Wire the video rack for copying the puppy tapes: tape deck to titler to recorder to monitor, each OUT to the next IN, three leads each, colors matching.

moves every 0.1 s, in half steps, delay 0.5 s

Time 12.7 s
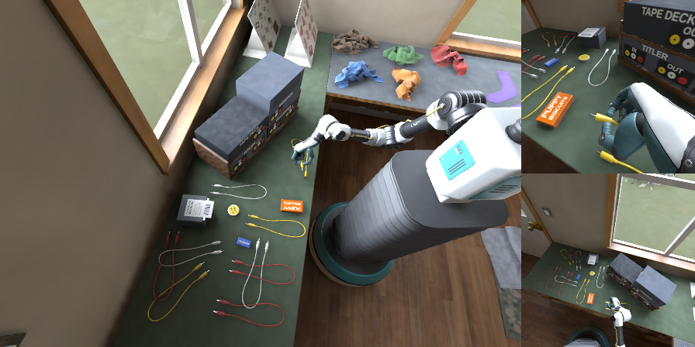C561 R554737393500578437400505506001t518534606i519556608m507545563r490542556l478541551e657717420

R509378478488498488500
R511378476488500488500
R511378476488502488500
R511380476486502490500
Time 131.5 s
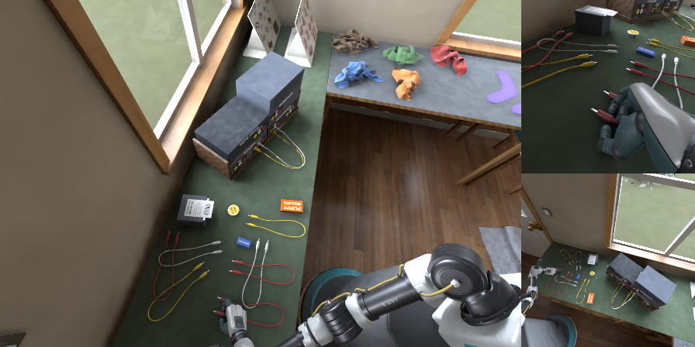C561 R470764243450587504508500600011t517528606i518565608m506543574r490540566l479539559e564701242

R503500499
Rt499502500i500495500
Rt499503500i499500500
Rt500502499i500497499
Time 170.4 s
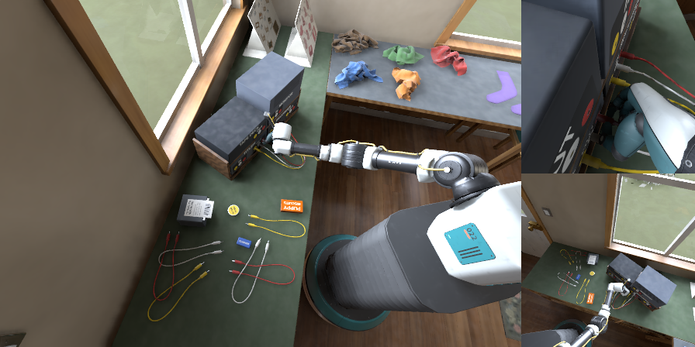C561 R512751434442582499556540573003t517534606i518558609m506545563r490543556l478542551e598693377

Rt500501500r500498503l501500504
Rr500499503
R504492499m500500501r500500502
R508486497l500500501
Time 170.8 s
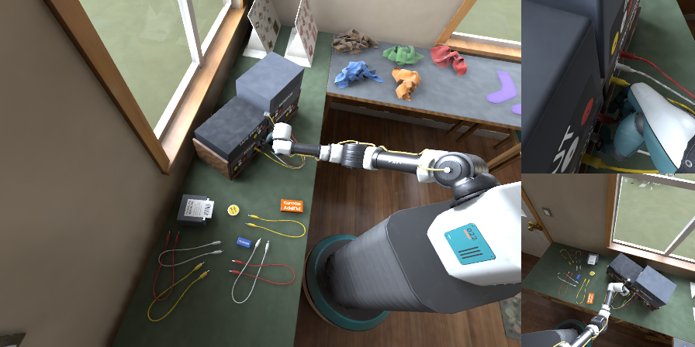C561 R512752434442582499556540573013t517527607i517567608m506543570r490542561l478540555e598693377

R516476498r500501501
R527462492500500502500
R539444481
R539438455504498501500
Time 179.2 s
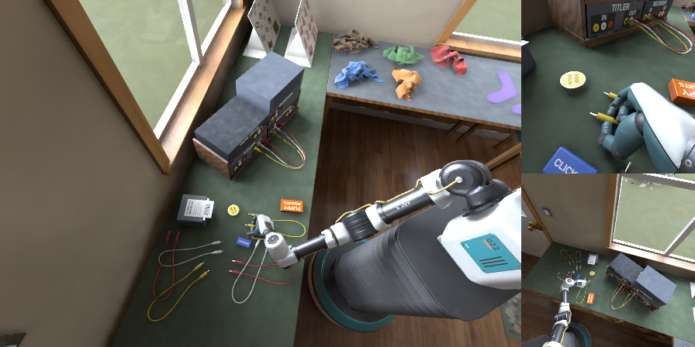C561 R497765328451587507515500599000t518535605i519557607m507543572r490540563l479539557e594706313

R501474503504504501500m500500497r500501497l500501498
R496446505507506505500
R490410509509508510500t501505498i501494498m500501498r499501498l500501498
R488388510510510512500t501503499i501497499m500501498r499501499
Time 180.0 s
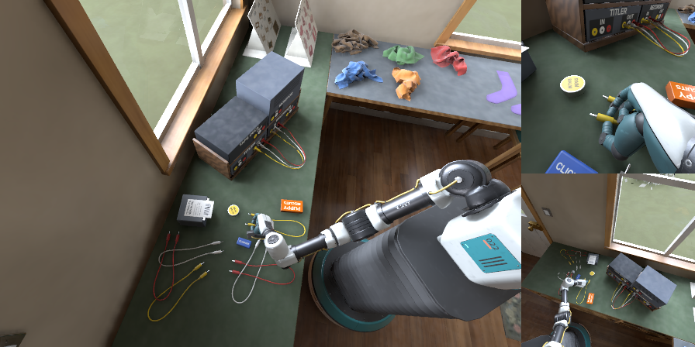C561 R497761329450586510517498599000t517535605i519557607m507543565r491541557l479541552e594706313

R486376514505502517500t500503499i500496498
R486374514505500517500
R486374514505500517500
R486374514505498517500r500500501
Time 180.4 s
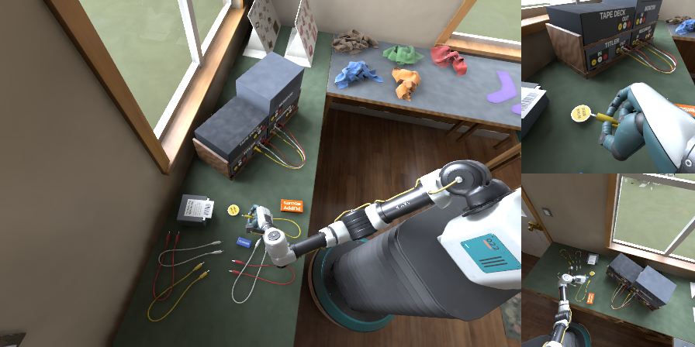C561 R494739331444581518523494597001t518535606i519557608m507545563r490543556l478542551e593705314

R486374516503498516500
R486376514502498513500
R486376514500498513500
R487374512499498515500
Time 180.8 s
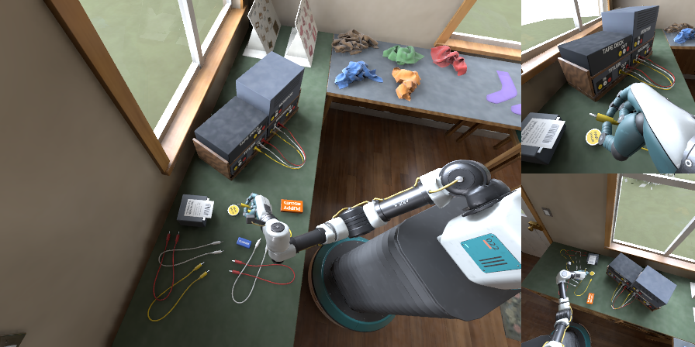C561 R490713335435573522524493597001t518534606i518557608m507545563r490543556l478542551e589703315

R489372513499498515500
R490372511497498514500
R492370510495496513500
R495372509495496513500
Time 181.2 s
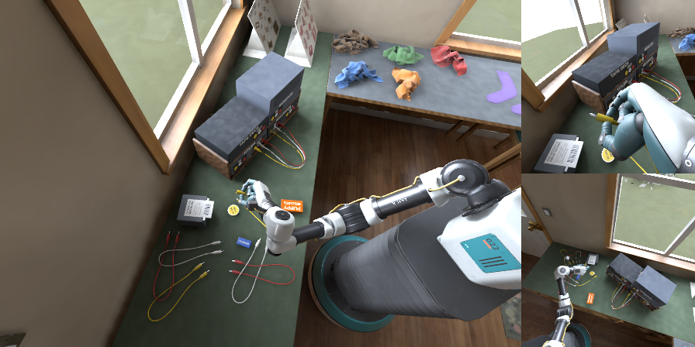C561 R487692338429567522524494597001t518534606i518557608m507545563r490543557l478542551e584699316

R496374505497494514500
R499372504497494514500
R504374499497494514500
R515374493496494516500
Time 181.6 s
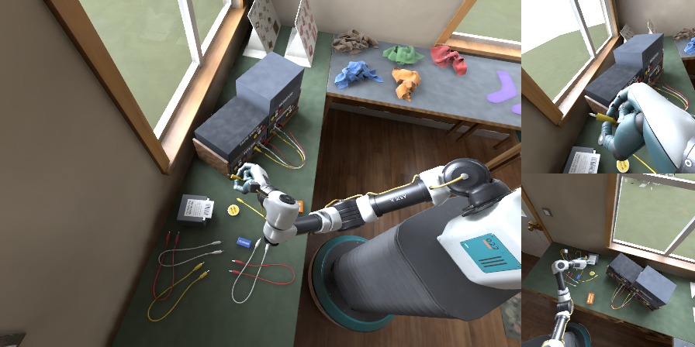C561 R484668340423560520523497597001t518534606i518557608m507545563r490543557l478542551e577690316

R537384479496496516500
R560400469497498514500
R573430463497502508500
R571458462496504505500
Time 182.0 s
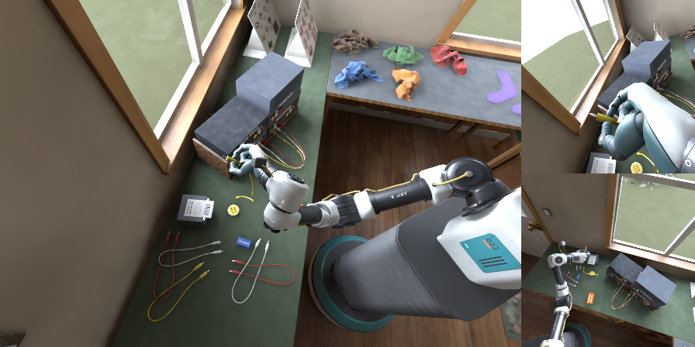C561 R482642341417553515519502598001t518534606i518557608m507545563r490543557l478542551e567675315

R558480470495504502500t501505498
R542490477t501506497i501495497r500500499
R526496488498502499500t501505498
Rt501503498i501496498
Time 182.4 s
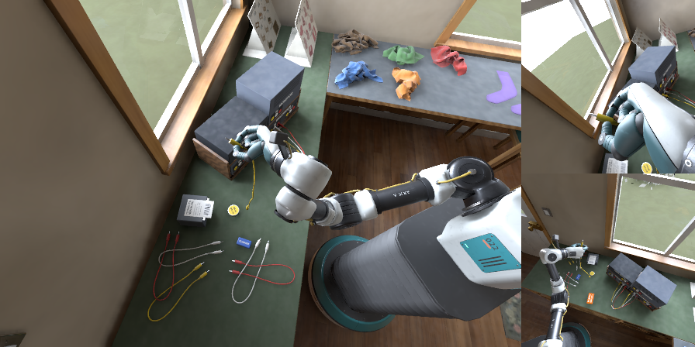C561 R487623338412546512517505598001t518534606i518557608m507545563r490543557l478542551e565668310

hold
hold
hold
hold
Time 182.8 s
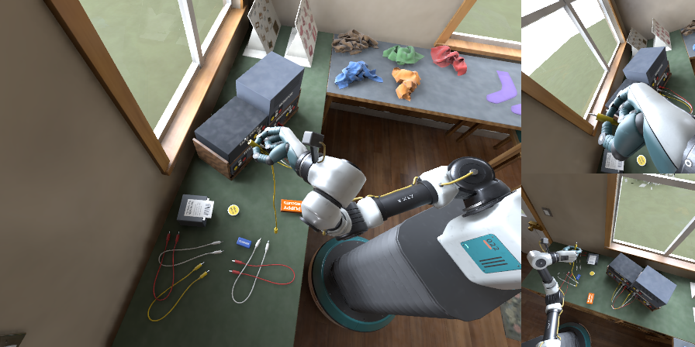C561 R498617333411545513519508598001t518534606i519557608m507545563r490543557l478542551e567667304

R505494498
hold
hold
R504496499
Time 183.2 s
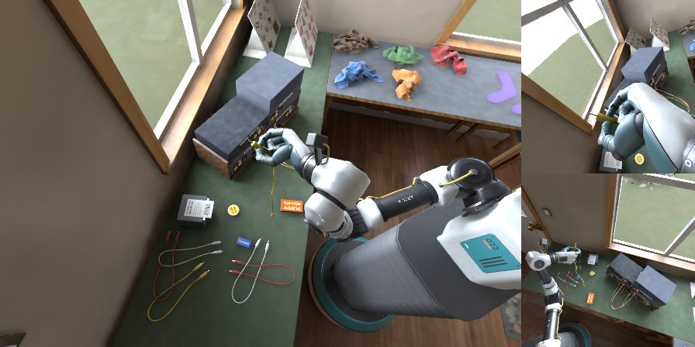C561 R499617332412545513519509598001t518534606i519557608m507545563r490543556l478542551e567667303

hold
hold
B499498498
B496493493
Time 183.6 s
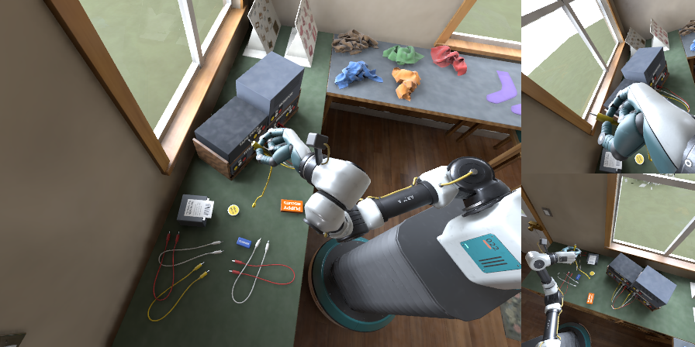C561 R500617332412545513519509598001t518534606i519557608m507545563r490543556l478542551e567667303

B491484484
B485475475
B481469468
B478464464
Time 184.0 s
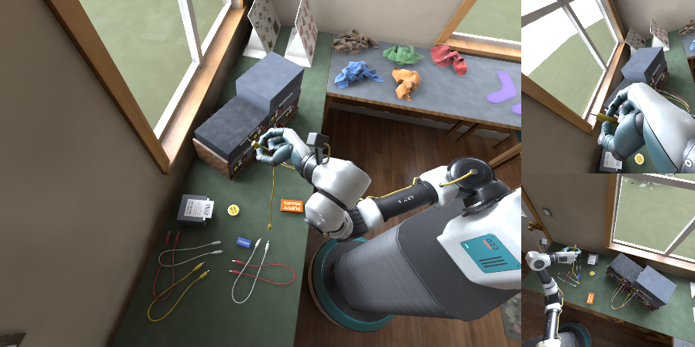C561 R500617332412545513519509598001t518534606i519557608m507545563r490543556l478542551e567667303

B478463462
B478464463
B480468466
B484474473
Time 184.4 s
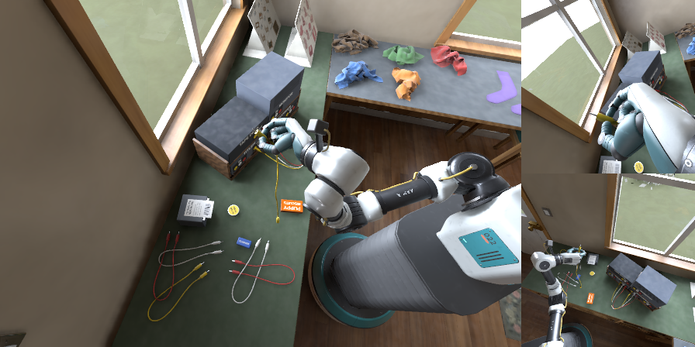C561 R502617344412545517523508597001t518534606i519557608m507545563r490543556l478542551e568667314

B489481480
B494490489
hold
hold
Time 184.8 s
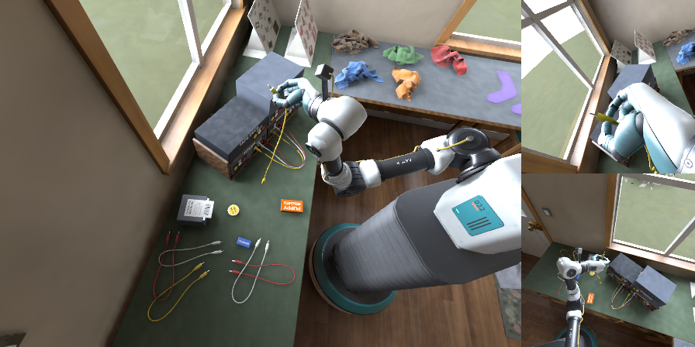C561 R514617384415545527534509594001t518534606i519557608m507545563r490543556l478542551e576667346

hold
hold
hold
hold
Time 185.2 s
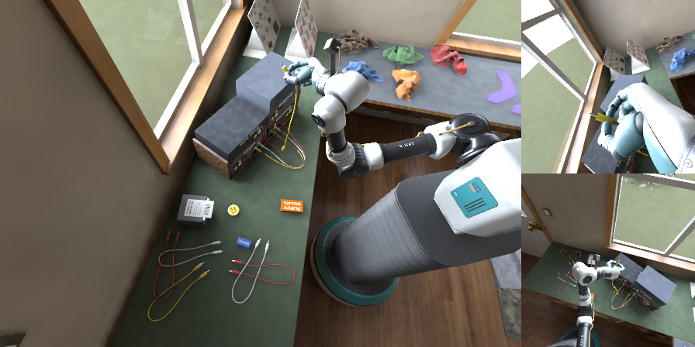C561 R520617399416545531539509592001t518534606i519557608m507545563r490543556l478542551e579667355

hold
hold
hold
hold
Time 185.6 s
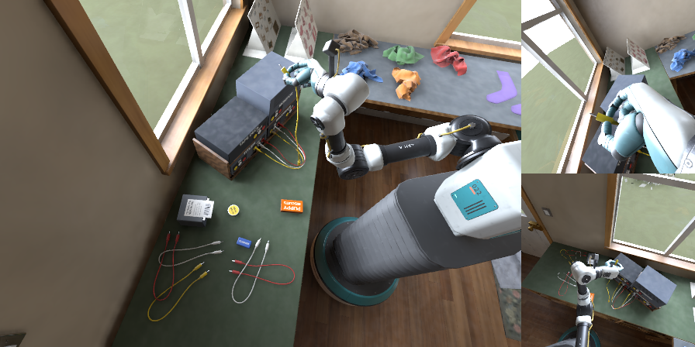C561 R519617397416545531539508592001t518534606i519557608m507545563r490543556l478542551e579667355

R504496501
R504496501
hold
hold
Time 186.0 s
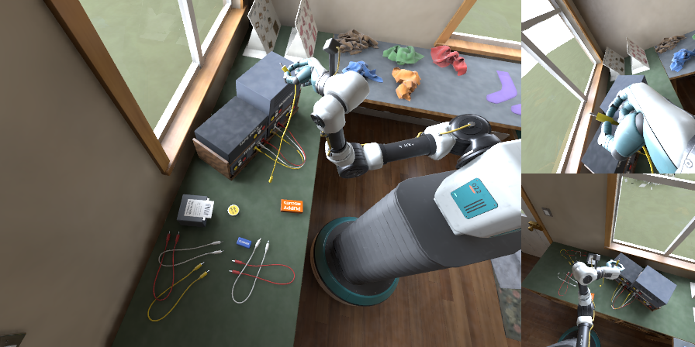C561 R520617398416545531539509592001t518534606i519557608m507545563r490543556l478542551e579667355

hold
hold
hold
hold
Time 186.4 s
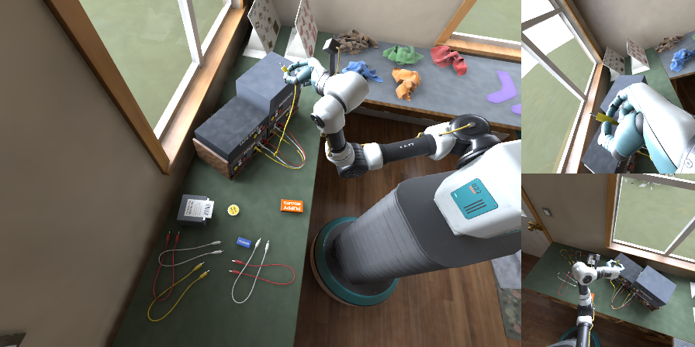C561 R519617398416545531539509592001t518534606i519557608m507545563r490543556l478542551e579667356

hold
hold
hold
hold
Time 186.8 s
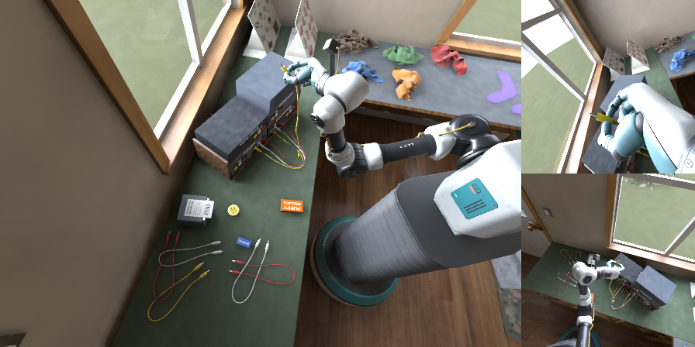C561 R519617398416545531539509592001t518534606i519557608m507545563r490543556l478542551e579667355

hold
hold
hold
hold
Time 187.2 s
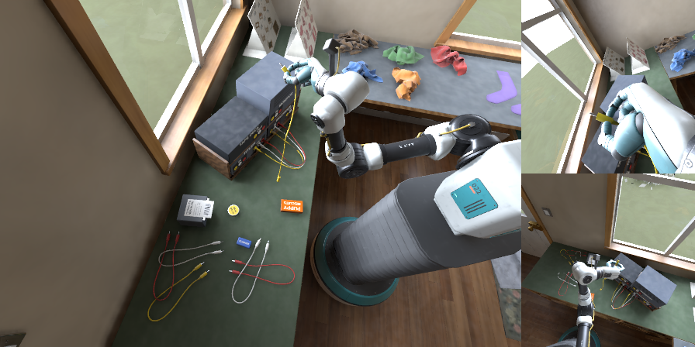C561 R519617398416545531539509592001t518534606i519557608m507545563r490543556l478542551e579667355

hold
hold
hold
hold
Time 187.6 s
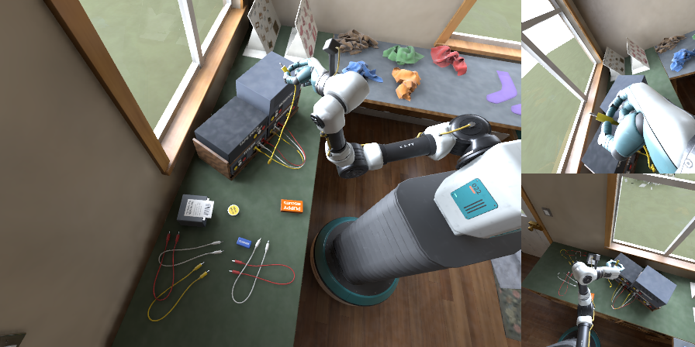C561 R519617398416545531539509592001t518534606i519557608m507545563r490543556l478542551e579667355

hold
R487496480500496502500
R469496459500492502500
R445496434501490504500
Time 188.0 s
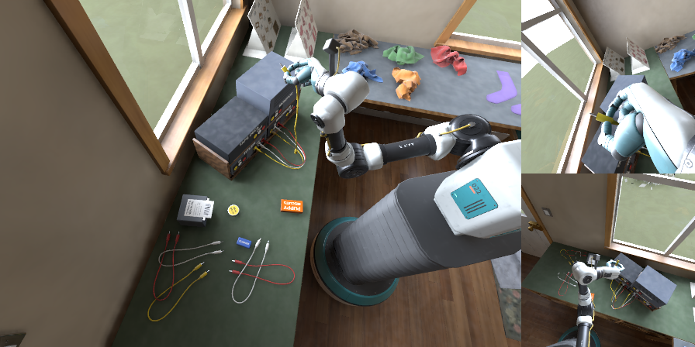C561 R519617398416545531539509592001t518534606i519557608m507545563r490543556l478542551e579667355

R431496418505492507500
R422496410513492510500
R422496410518494513500
R422498410520490517500t500504499i501495497
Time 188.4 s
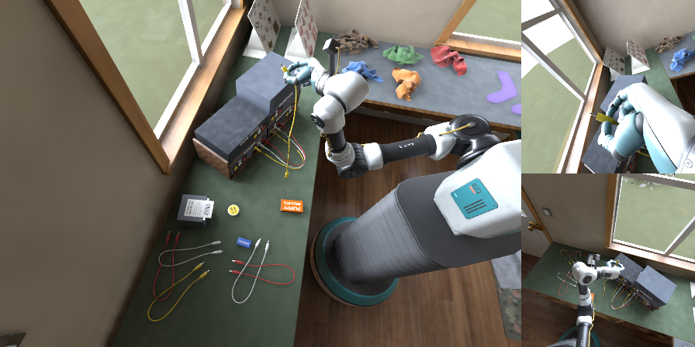C561 R519617397416545531538509592001t518534606i519557608m507545563r490543556l478542551e579667355

R422500410520484517500t500505498i501494496
R423506414518476517500t500506498i501493496
R430518423516474512500t500507497i501493496
R461546462t501508497i502492496
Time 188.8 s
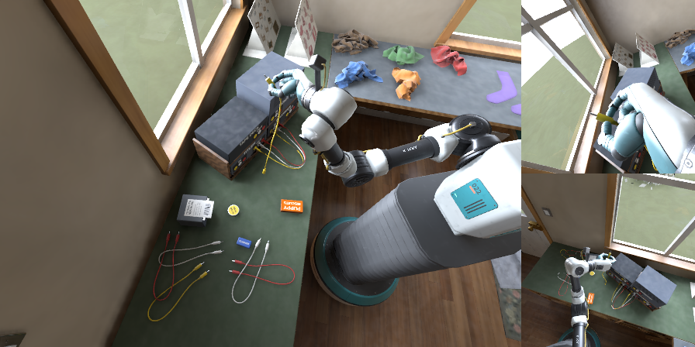C561 R506617383413541527533507594001t518534606i519557608m507545563r490543556l478542551e580664345

R501570506500494500500t501509496
R536580547490504497500t501507497i501493496
R555572568487506494500t501504498i500496497m500501499
R564566578485504494500i499496498
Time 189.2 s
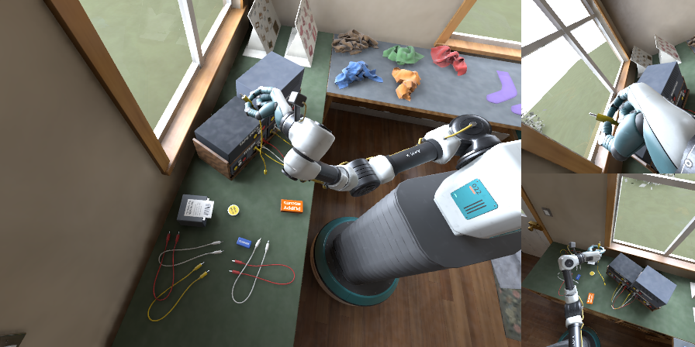C561 R490617367407529524524498597001t518534606i519556607m507545563r490543556l478542551e582663337

R568564576485502492500t501505498
R566566576487500490500t501506497i501494497
R564564574490498486500t501507497
R562566573492500485500t501508497i501493496
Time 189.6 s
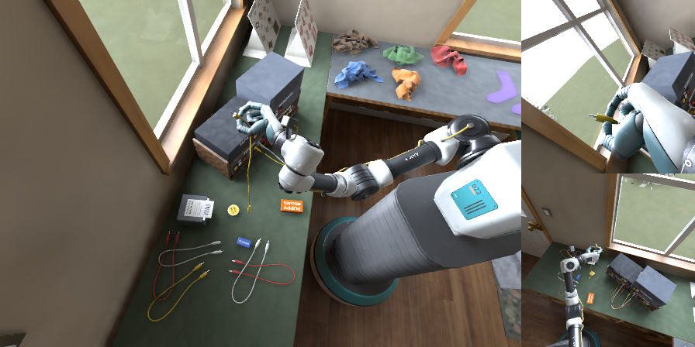C561 R487629365405527518518497598001t517535606i520556607m507545563r490543556l478542551e585672338

R562564573494506483500t501509496i501492495
R562566573499512482500
R563566571501516480500t501509496i502491495
R561568569501520480500t501508497i501492496
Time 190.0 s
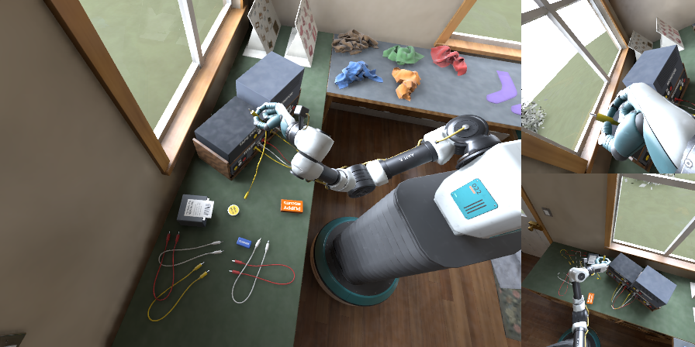C561 R499643380407533517519505598002t518534606i519556607m507546562r490543556l478542551e590686347

R561568569503524482500t502509496
R559572567503526482500i502491495
R560574563503526482500t501508497i501492496
R558578559503524482500t501507497i502493496
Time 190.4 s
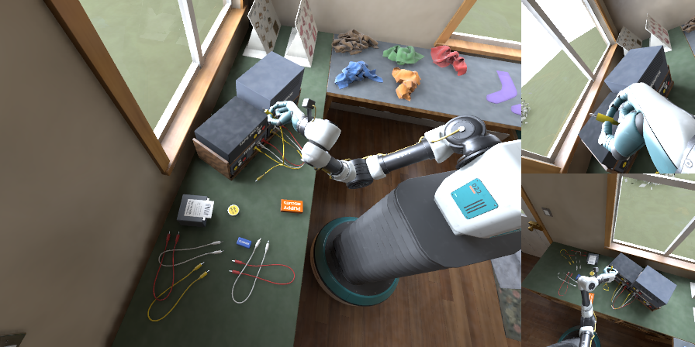C561 R510656394411543517522507597001t518535606i519556607m507546562r490543556l478542551e597697361

R559582557502522484500t501506498i501494497
R557586553500516484500t501505498i501495497
R556588550496512483500t500504498i500496498m500499501
R554588546495508481500t501504498
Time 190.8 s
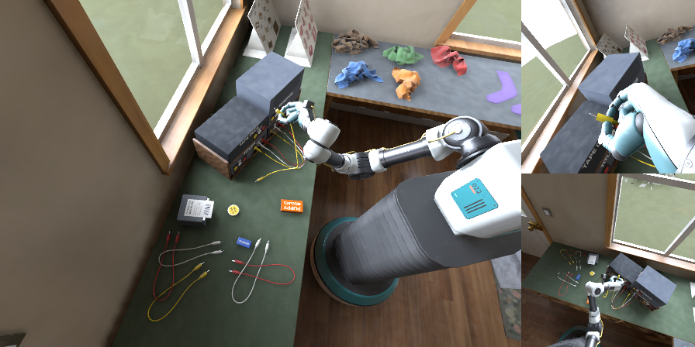C561 R522671408420553530536502593001t518535606i519556607m507546562r490543556l478542551e605703373

R550590545493508479500
R532594547489506476500t501506497i501495497
R507594551485506476500t501505498i501496498
R476592553479510477500i501495497
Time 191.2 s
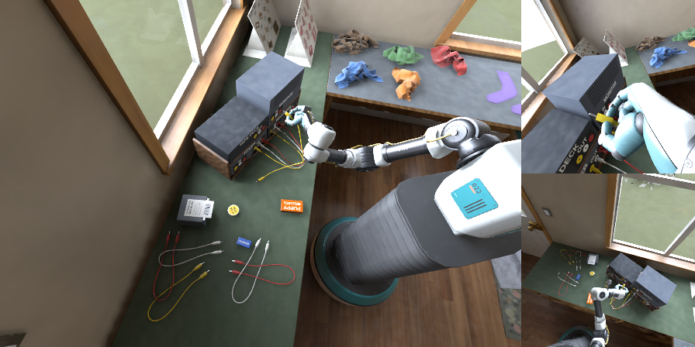C561 R533687420432560541549497587001t518535607i519556607m507546562r490543556l478542551e616708384

R454582552475512478500t500507497i501494497
R449564543475514480500i501493496
R457544532480512483500t501509496i502492496
R471526520486510486500i502491495
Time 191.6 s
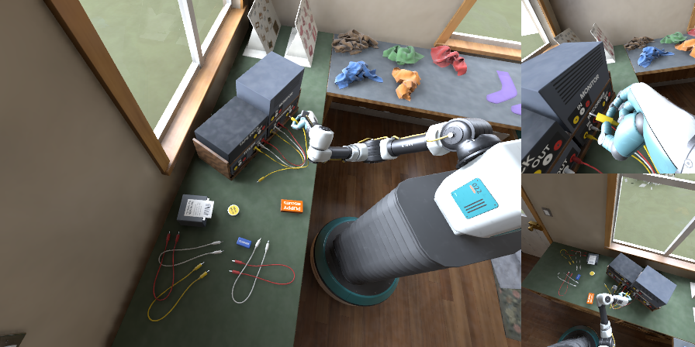C561 R542706430442571541553494585001t518534606i519556608m507545563r490543556l478542551e627709395

R482514510491508491500t502510495
R494504503495504495500
Rt501507497i500494497m500501499
Rt501504498i500496498
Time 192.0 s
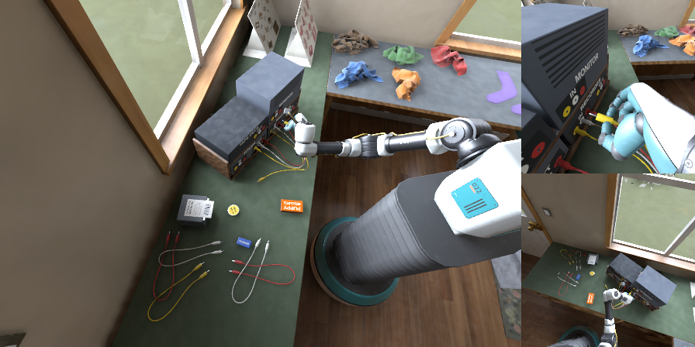C561 R536723440456584533558498582001t518535606i519556607m507545563r490543556l478542551e620705397

hold
Rm500499501
hold
R500496500
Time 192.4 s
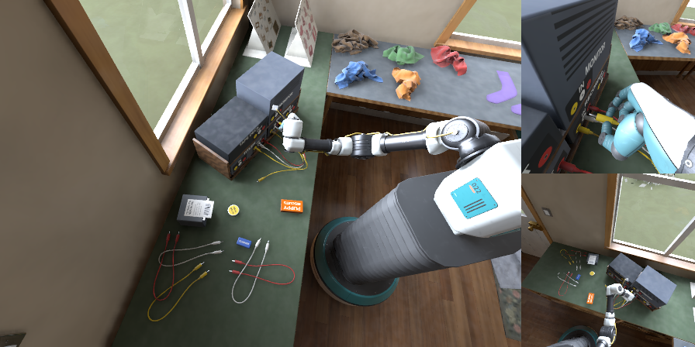C561 R532728442465589529562500578001t518535606i519556608m507545563r490543556l478542551e611701394

R495496505498498498500
R488496512498496498500
R482494516498494498500
R482494516498494498500
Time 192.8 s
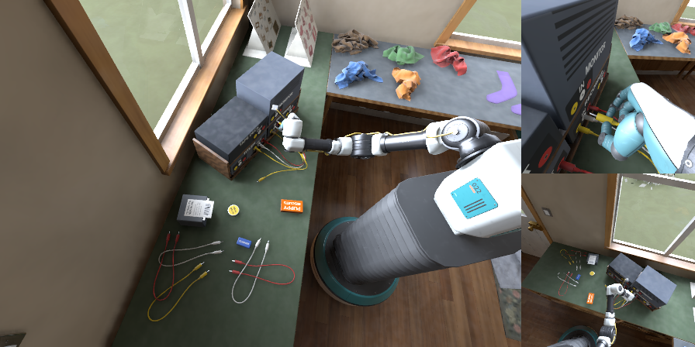C561 R532728442464589528562500578001t518534606i519556608m507545562r490543556l478542551e611701394

R484494514
R488496510
R491496507
R493494505
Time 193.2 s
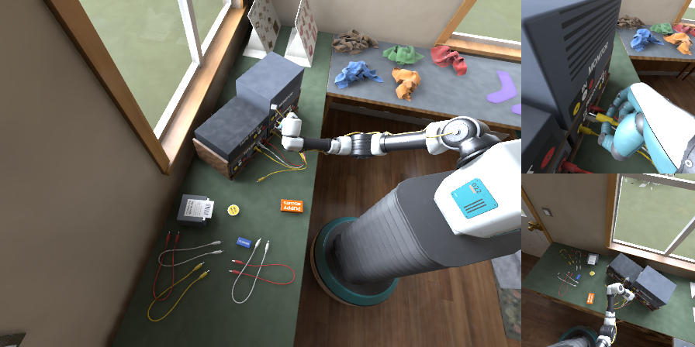C561 R531728444465590527561500579001t518534606i519556608m507544563r490543556l478542551e610700394

hold
R500496500
hold
hold
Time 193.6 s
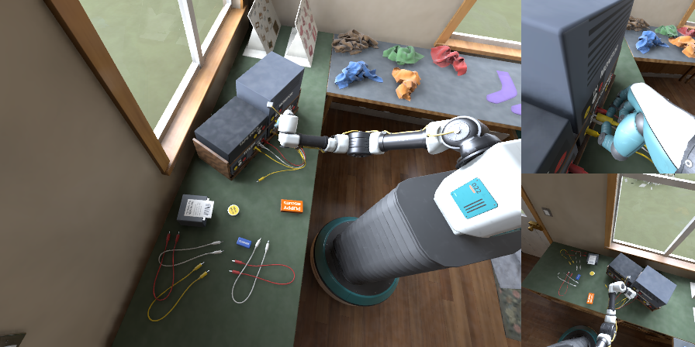C561 R527728446465590526559500581001t518534606i519556608m507544563r490543556l478542551e607697394

hold
hold
hold
hold
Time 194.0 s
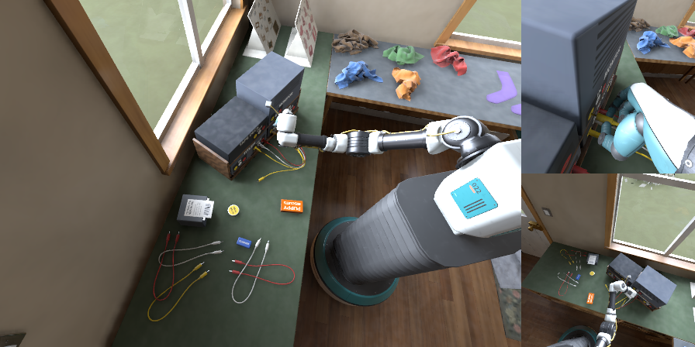C561 R526728447465590526559500581001t518534606i519556608m507544563r490543556l478542551e605696394

R500496500
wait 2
R502496498t500505498i501495497
Rt500506498i501494497
R500496500t501512494i502489493m500500501r500500501l501499501
R498494502500502500500t501514493i502488492
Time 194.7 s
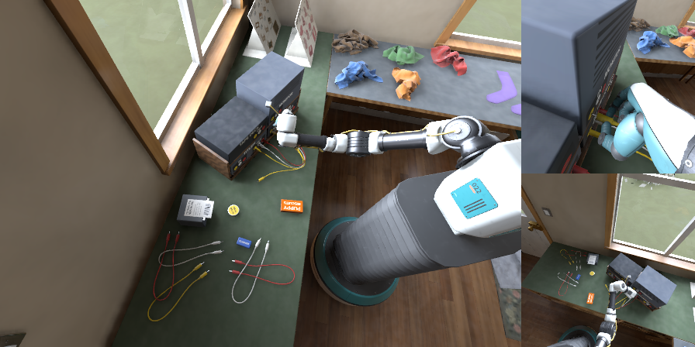C561 R526728447465590526559500581001t518534606i519556608m507544563r490543556l478542551e605696394

R494492503i503487492
R490492503500502500500t502516491i503484489m500501499r500500499l500501500
R488494502500502500500t503518489i502481486
R490494503t504521487i505479485l500501499
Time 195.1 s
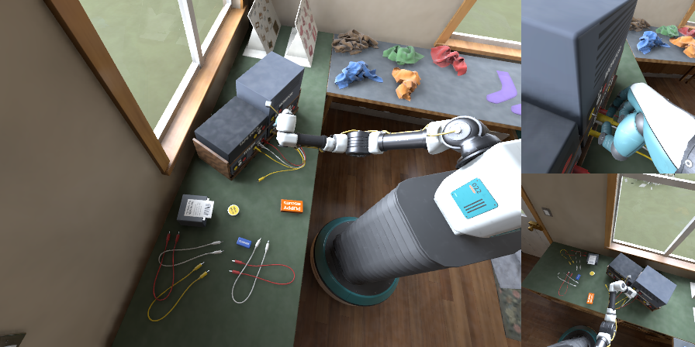C561 R526728447465590526559500581001t518534606i519556608m507544563r490543556l478542551e605696394

R489494505502502502500t505523485i506477482
R487492506502502502500t505525482i506475479
R485494506t505526481
R485494506500502500500i506474478
